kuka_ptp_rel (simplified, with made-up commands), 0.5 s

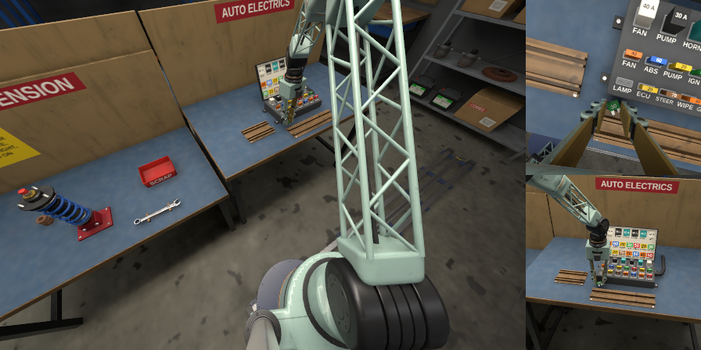R joints 2 53 84 -1 44 144, 922 -33 899, -2 -1 -100, 57 -82 0, 34. Torso joints 166. Base. Camera 52 203 1584, 57 -5 -82, -9 -100 0

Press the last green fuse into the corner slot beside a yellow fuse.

PTP_REL {A1 -2.36, A2 -6.21, A3 12.78, A4 0.71, A5 -9.41, A6 -9.48}
GRIP(13.2)
